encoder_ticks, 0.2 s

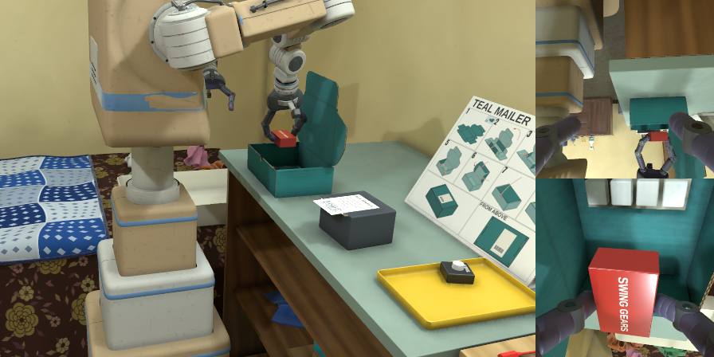R joints 107 -4 -111 99 -47 -2 17, 358 70 933, 16 37 -92, -99 7 -14, 40, tips 0 -28 146, 0 28 147. L joints 100 75 -130 69 -71 68 -102, 279 441 922, -1 -82 -57, 100 -2 0, 70, tips 0 44 146, 0 -43 147. Torso joints 504. Base. Camera -201 -1287 1336, 34 88 -34, 94 -34 5
3267,2000,790,3173,1512,2023,2244,40,0,-28,146,0,28,147,3187,2901,569,2830,1241,2818,888,70,0,44,146,0,-43,147,504,0,0,2048

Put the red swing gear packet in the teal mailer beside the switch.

3215,1991,757,3153,1537,1983,2216,25,0,-20,144,0,14,143,3187,2901,569,2830,1241,2818,888,70,0,43,146,0,-43,146,504,0,0,2048
